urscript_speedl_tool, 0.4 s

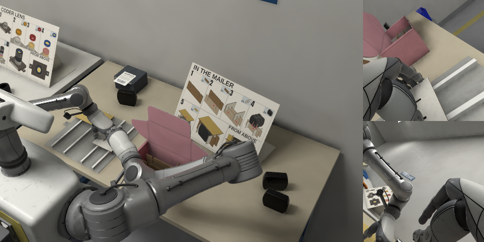R -246 1030 1012, -19 57 80, -46 -77 44, 4, tips 16 36 134, 17 65 135, 7 47 80, -11 43 71. L -329 1229 1178, 3 100 -1, -85 3 53, 101, tips 9 10 133, 25 -108 136, 6 -107 135, -11 -108 131. Base. Camera 1257, -1 68 73, 100 1 0

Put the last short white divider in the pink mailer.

speedl(in_tool([0.000, 0.000, 0.000, 0.00, 0.00, 0.00]), a=5) # right
rq_move(247) # right
set_thumb([0.000, 0.000, 0.000]) # right
set_index([0.000, 0.000, 0.000]) # right
set_middle([0.000, 0.000, 0.000]) # right
set_ring([0.000, 0.000, 0.000]) # right
speedl(in_tool([-0.001, -0.001, -0.032, 0.00, 0.00, 0.02]), a=5) # left
rq_move(43) # left
set_thumb([0.000, 0.000, 0.000]) # left
set_index([0.000, 0.000, 0.000]) # left
set_middle([0.000, 0.000, 0.000]) # left
set_ring([0.000, 0.000, 0.000]) # left
set_base([0.000, 0.000, 0.000])
